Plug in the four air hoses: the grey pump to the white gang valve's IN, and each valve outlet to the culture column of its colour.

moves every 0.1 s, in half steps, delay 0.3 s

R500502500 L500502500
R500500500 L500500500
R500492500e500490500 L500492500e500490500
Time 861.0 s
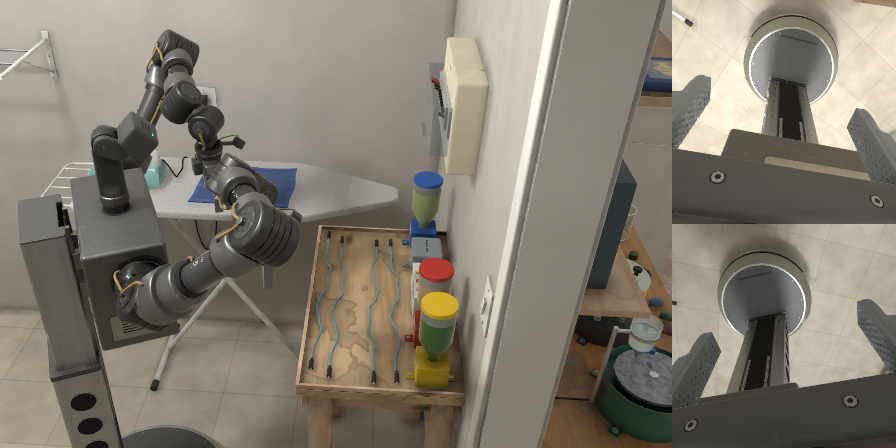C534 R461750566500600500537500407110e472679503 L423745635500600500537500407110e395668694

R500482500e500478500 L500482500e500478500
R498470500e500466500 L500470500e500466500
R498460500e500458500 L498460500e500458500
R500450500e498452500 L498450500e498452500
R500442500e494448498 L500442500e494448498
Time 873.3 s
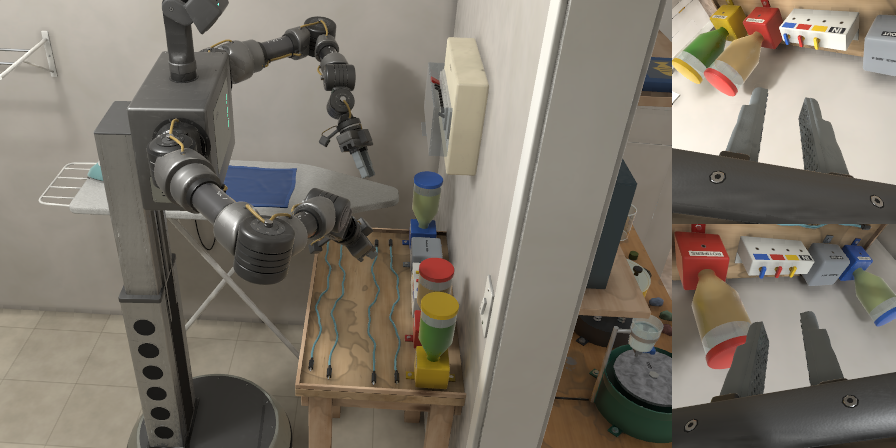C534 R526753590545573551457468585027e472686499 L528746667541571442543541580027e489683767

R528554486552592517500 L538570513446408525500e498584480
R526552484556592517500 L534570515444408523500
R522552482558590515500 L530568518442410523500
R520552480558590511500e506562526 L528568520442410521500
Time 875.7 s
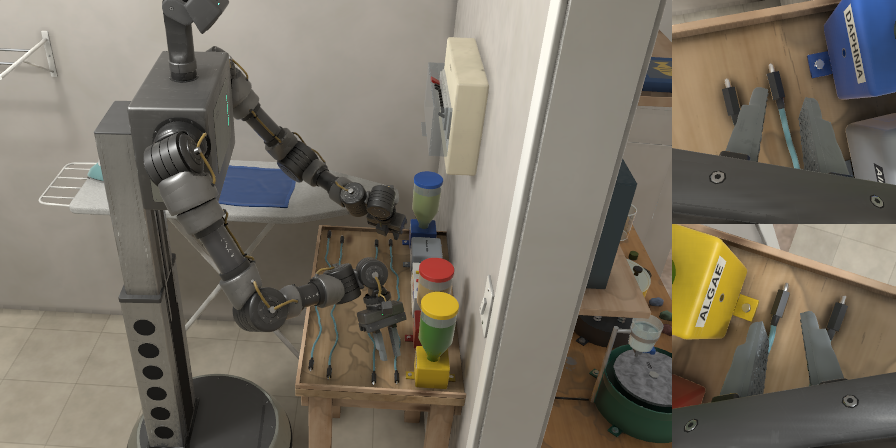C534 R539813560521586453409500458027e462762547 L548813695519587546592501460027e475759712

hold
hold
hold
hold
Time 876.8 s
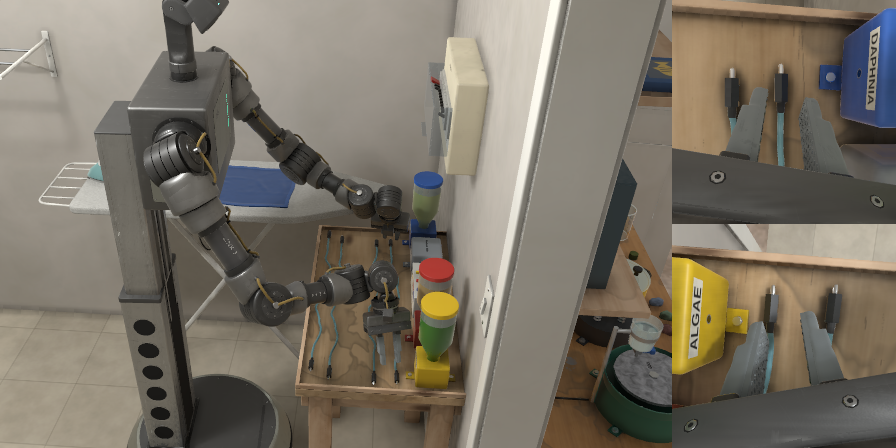C534 R539815559512588455403500475027e464763552 L548815696511588545597500477027e476758708

R514512492 L500534510
R514516490 L500532506
R512518492 L500524500
R508522494 L500516500500500500473
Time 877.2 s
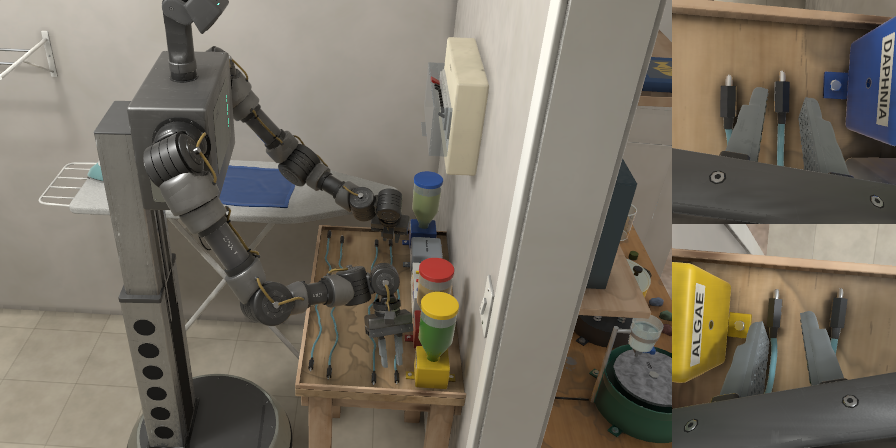C534 R541816557511588455403500475027e464763553 L548820698510588546598500478027e476759707

R504526496
R502528498
R500524500
R500518500
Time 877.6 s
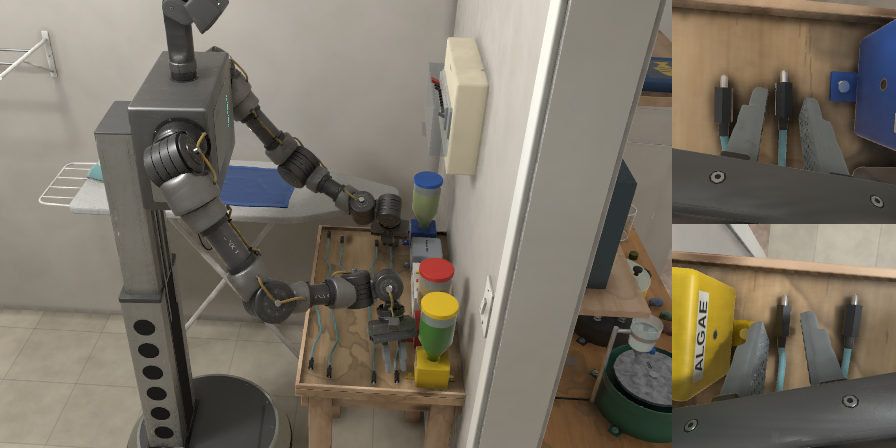C534 R543820556511588455403500475027e465763556 L548824698510588546598500478027e475759704

hold
hold
hold
R500502500500502500473
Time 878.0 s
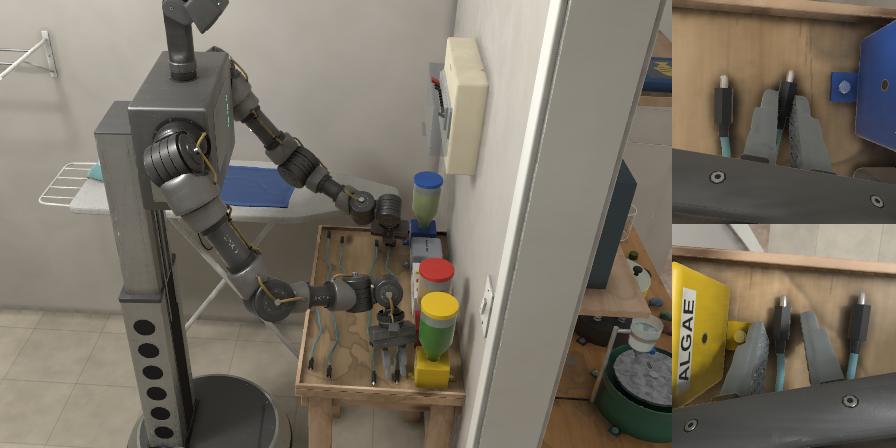C534 R543824556512588455403500475027e465763558 L548824698510588546598500478011e475759704

hold
hold
hold
hold
hold
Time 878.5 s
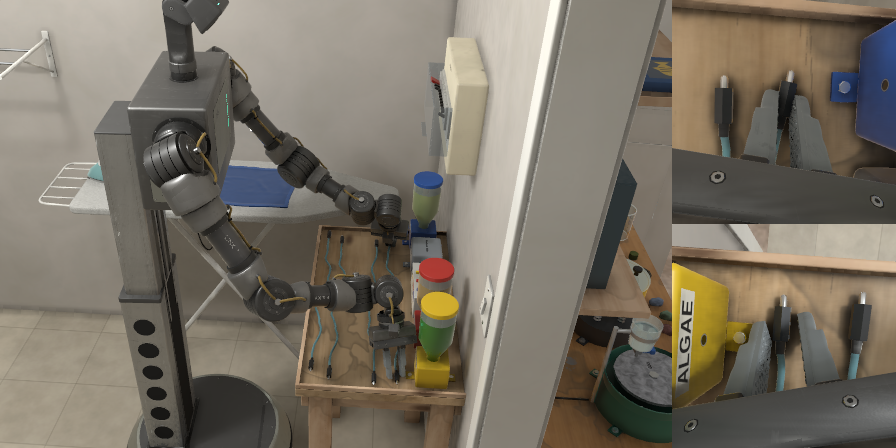C534 R543824555511588454403500476012e465763558 L548824698510588546598500478011e475759704

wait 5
R498504500
hold
hold
R500496504500494500500 L500496500500504498500
R500488510502488498500 L502490498500510498500
R504474526504480496500 L502478496498520498500
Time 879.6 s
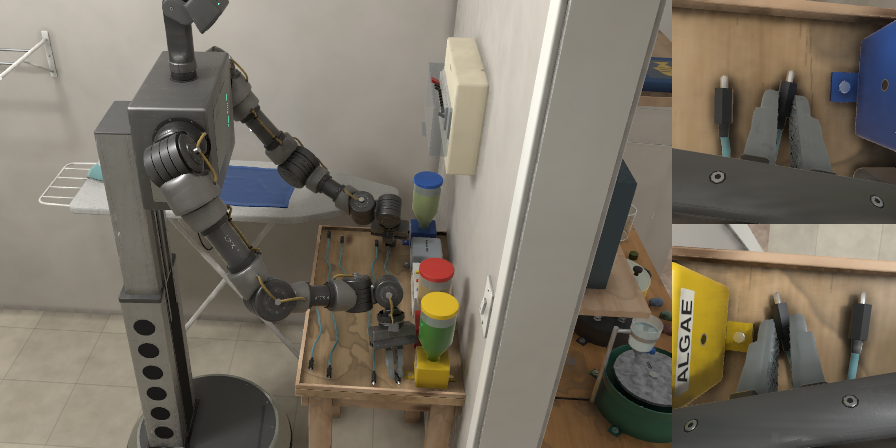C534 R543824556511588454403500475011e465763558 L548824698510588546598500478011e475759704

R505464544506472496500 L504468492496530498500
R505462570506464496500 L504462488494536496500
R505468586506462496500 L506466486494540494500
R506478598506462494500 L506476484494540494500
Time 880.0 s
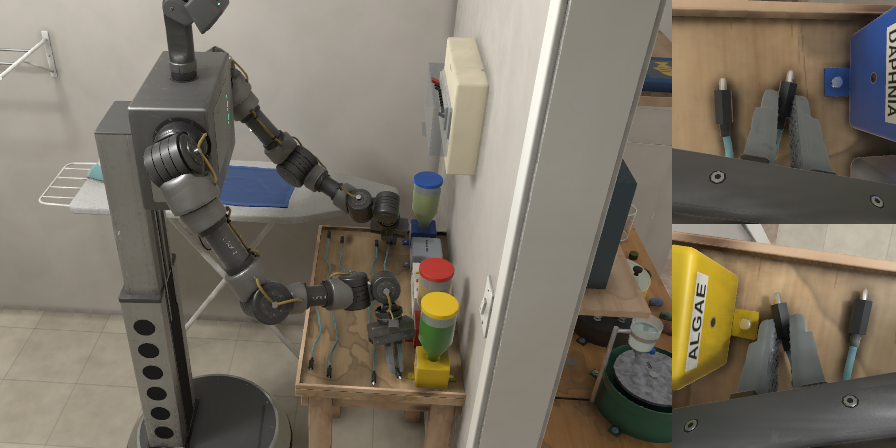C534 R544819560518589458407502464011e463764556 L549820697517589543594498467011e473761709

R508488602506460494500 L506486484494540496500
R510496606506460496500 L504494482494540496500
R510500604508460496500 L504498480494540496500
R508500608508460494500e493510538 L504502480494540496500
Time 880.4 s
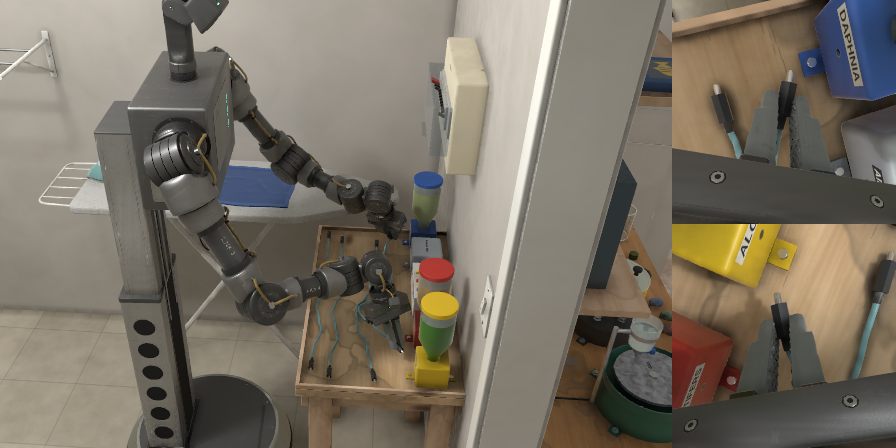C534 R545814575530589466417506444011e461765557 L550814695529589534584494446011e469763715

R506500606508460494500e493508536 L504502480494540496500
R506500606506460494500 L504502480494540494500
R506502606508460496500 L504502480494540494500
R504502606508460496500 L502502480492540496500
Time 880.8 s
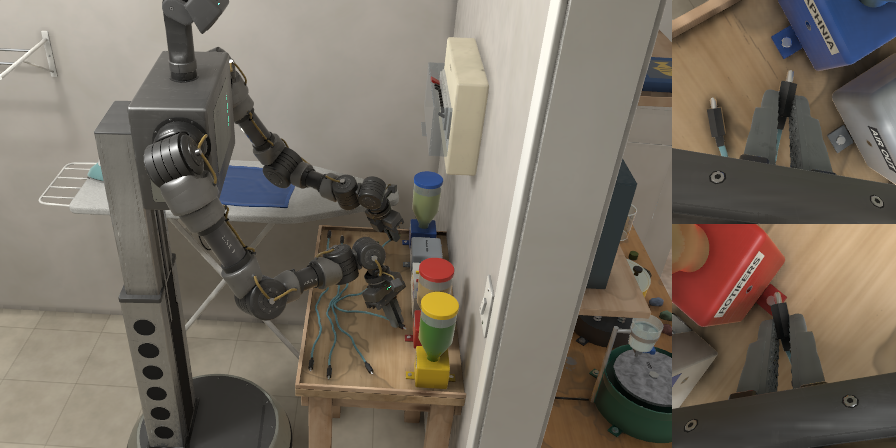C534 R547814598541589481438512422011e460768566 L550814691539590520564489424011e461768716

R504502606508460494500 L502502480494540496500
R504502602506462494500 L502502480494538496500e474512476
R506502598506462494500 L502502480494538494500
R505502584506462496500 L502502480492540496500
